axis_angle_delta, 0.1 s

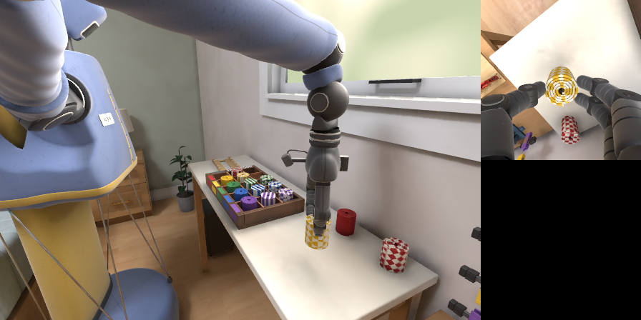R 755 -493 135, 0 0 -100, 36 93 0, 45, tips 0 -34 176, 15 33 178, -15 33 178. Base. Camera 530 -930 434, 11 94 -31, 99 -12 -3

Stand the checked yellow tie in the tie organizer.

position: -0.3 4.4 1.8; rotation: -0.46 0.89 0.01 0.4; gripper: 3.0; thumb: 0.0 1.1 -0.3; index: 0.0 -0.9 -0.2; middle: 0.0 -1.0 -0.2
base: 0.0 0.0 0.0
